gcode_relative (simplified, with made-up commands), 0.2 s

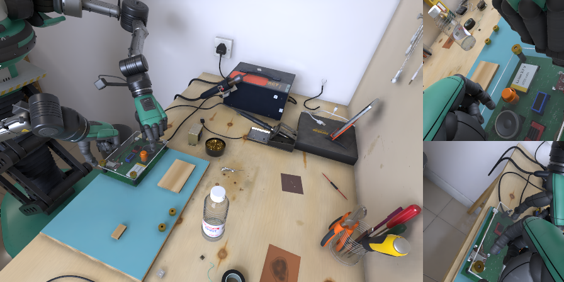R 493 -65 85, 1 0 -100, -4 100 0, 23, tips 15 20 124, 15 73 125, 6 43 74, -9 41 66, -22 39 60. L 548 66 61, 0 -1 -100, -84 54 0, 32, tips 15 -15 125, 15 -80 125, 6 -43 74, -10 -40 66, -22 -39 60. Base. Camera 926 -399 558, -27 72 -64, 91 41 7

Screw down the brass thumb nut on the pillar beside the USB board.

T1 G91 G1 X-2.5 Y-0.5 Z0.0 A-0.1 B0.4 C-0.4 S23.1
T2 G91 G1 X0.0 Y0.0 Z0.0 A0.0 B0.0 C0.0 S33.3
